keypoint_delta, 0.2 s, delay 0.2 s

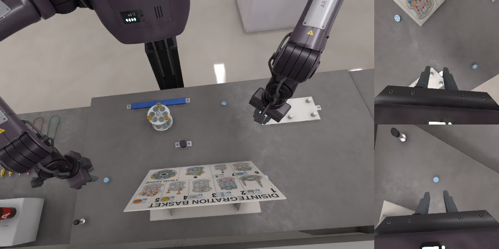R -403 662 101, 0 100 0, -57 0 82, 32. L 214 634 289, 0 100 0, -74 0 67, 30. Base. Camera 790, -8 92 39, 100 9 0

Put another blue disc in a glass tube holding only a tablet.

R497503496501500501501500501 L497500496500500501500500501 B500500500
